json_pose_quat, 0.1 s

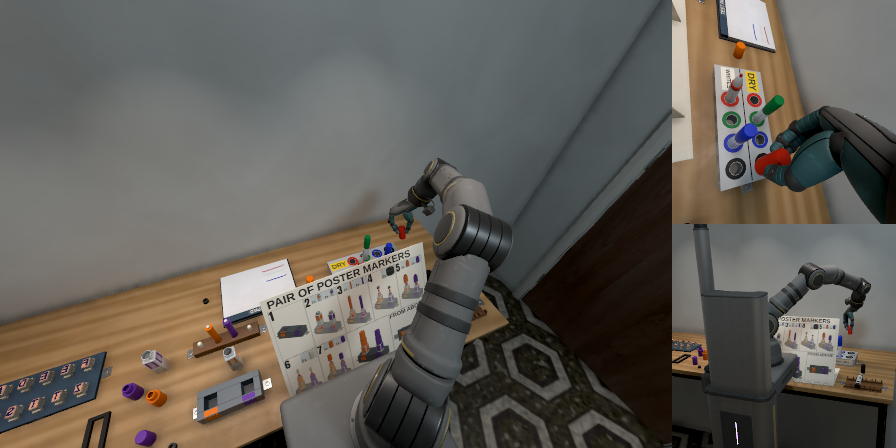R 466 -276 189, -22 -13 -97, 73 63 -25, 13, tips 12 25 104, 20 50 105, 6 51 105. Base. Camera 16 127 762, 67 -27 -69, -38 -93 0
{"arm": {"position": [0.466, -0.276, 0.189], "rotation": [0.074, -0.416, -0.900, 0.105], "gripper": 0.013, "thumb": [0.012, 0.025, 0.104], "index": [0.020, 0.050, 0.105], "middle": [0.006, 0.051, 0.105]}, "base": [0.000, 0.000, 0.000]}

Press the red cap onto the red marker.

{"arm": {"position": [0.464, -0.239, 0.196], "rotation": [0.063, -0.293, -0.951, 0.072], "gripper": 0.000, "thumb": [0.015, 0.042, 0.098], "index": [0.018, 0.040, 0.101], "middle": [0.005, 0.042, 0.101]}}
